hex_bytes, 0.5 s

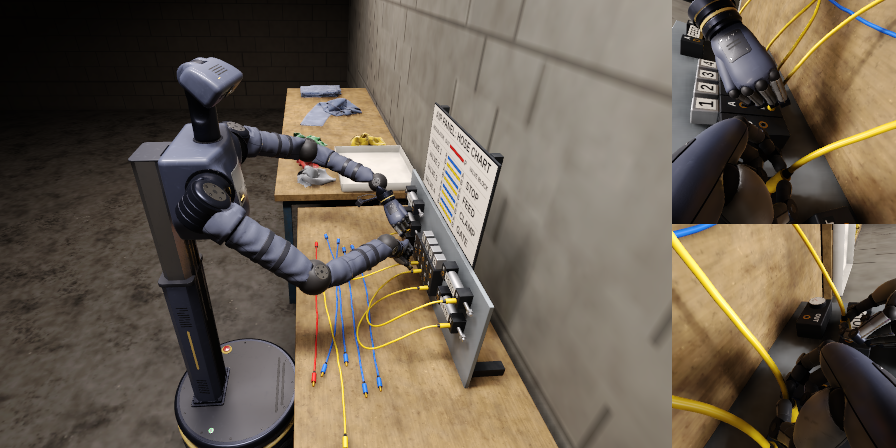R 286 889 1106, 69 72 -1, -10 10 99, 0, tips 19 38 104, 20 54 106, 6 44 63, -10 42 56, -22 42 51. L 273 851 1254, 52 85 7, -12 0 99, 2, tips 16 -34 106, 18 -58 108, 6 -46 62, -10 -43 56, -22 -42 51. Base. Camera 989, 1 54 84, 100 -1 0

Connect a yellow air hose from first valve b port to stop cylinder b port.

800800800800800800FFF8008008008008008008008008008008008008008008007C57F47A9800800800FFF81A7C47DB80882C7D5800800800800800800800800800800800800
